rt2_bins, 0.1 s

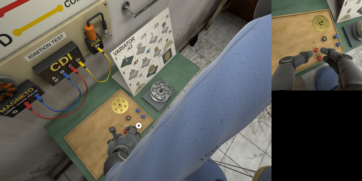R 703 113 86, 25 -32 -91, -46 -87 18, 28, tips 0 -24 177, 15 21 178, -15 32 179. Base. Camera 643 140 750, 22 -32 -92, -77 -64 4

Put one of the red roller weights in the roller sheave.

0 128 128 128 128 128 128 223 128 131 127 128 126 127 128 128 127 128 128 128
